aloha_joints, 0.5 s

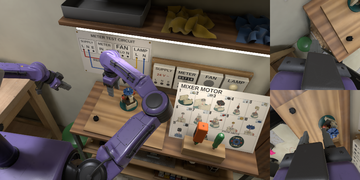R joints 119 41 65 94 -38 -101 6, 531 -191 181, 1 0 -100, 95 -31 1, 46. L joints 125 36 47 106 -62 -38 19, 559 83 127, 35 -40 -84, -75 -66 0, 0. Torso joints 745. Base. Camera -128 -402 947, 66 10 -74, 16 -99 0
[2.183, 0.633, 0.821, 1.856, -1.090, -0.659, 0.328, 0.00, 2.078, 0.718, 1.137, 1.642, -0.661, -1.764, 0.110, 0.49, 0.745, 0.000, 0.000, 0.000]

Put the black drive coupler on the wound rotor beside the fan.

[2.183, 0.632, 0.820, 1.855, -1.092, -0.658, 0.329, 0.00, 1.897, 0.620, 1.177, 1.907, -0.922, -1.554, -0.037, 0.49, 0.745, 0.000, 0.000, 0.000]
